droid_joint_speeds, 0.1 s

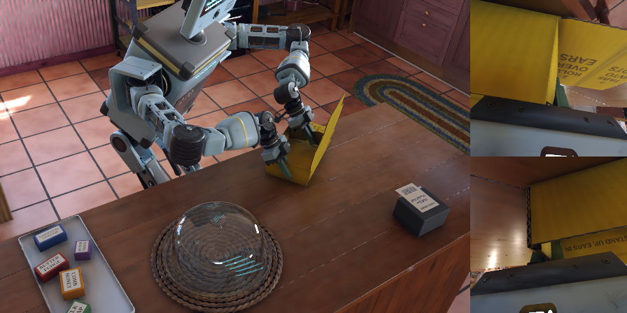R joints 119 37 -101 112 52 -72 82, 574 -141 31, 57 2 -82, -3 100 1, 9. L joints 121 28 -106 109 47 -71 90, 581 90 25, 64 -3 -77, 5 100 0, 14. Torso joints 396. Base. Camera 937 -1363 1104, -33 71 -63, 89 46 5

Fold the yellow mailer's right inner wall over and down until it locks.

[-0.05, -0.02, -0.02, -0.05, -0.01, 0.02, -0.03, 0.92, 0.00, 0.00, 0.00, 0.00, 0.00, 0.00, 0.00, 0.87, -0.001, 0.000, 0.000, 0.00]
